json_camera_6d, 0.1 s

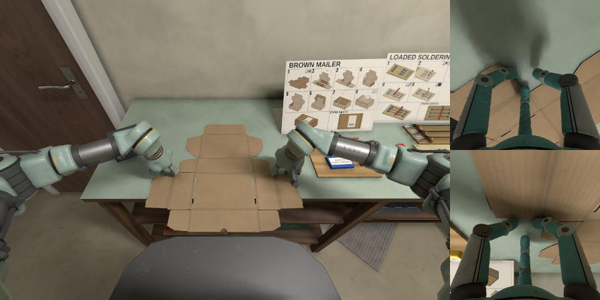R 212 70 723, 0 43 91, -87 -45 21, 30, tips 0 -22 147, 20 12 146, -20 12 147. L -219 69 724, 0 42 91, 0 -91 42, 30, tips 0 23 147, 20 -12 146, -20 -11 146. Base. Head 0 49. Camera 1459, 0 -66 -75
{"right": {"position": [0.212, 0.070, 0.723], "rotation": [-0.499, 0.784, -0.368, -0.866, -0.452, 0.212], "gripper": 0.030, "thumb": [0.000, -0.022, 0.147], "index": [0.020, 0.012, 0.146], "middle": [-0.020, 0.012, 0.147]}, "left": {"position": [-0.219, 0.069, 0.724], "rotation": [-1.000, -0.002, 0.004, 0.004, -0.907, 0.422], "gripper": 0.030, "thumb": [0.000, 0.023, 0.147], "index": [0.020, -0.012, 0.146], "middle": [-0.020, -0.011, 0.146]}, "base": [0.000, 0.000, 0.000], "head": [0.001, 0.849]}

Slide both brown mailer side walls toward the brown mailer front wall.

{"right": {"position": [0.208, 0.060, 0.705], "rotation": [-0.527, 0.746, -0.407, -0.848, -0.492, 0.195], "gripper": 0.032, "thumb": [0.000, -0.025, 0.148], "index": [0.021, 0.012, 0.147], "middle": [-0.020, 0.012, 0.147]}, "left": {"position": [-0.208, 0.061, 0.707], "rotation": [-0.999, 0.041, 0.012, -0.031, -0.898, 0.439], "gripper": 0.041, "thumb": [0.000, 0.026, 0.147], "index": [0.025, -0.018, 0.147], "middle": [-0.025, -0.017, 0.147]}, "base": [0.000, 0.000, 0.000], "head": [0.002, 0.848]}
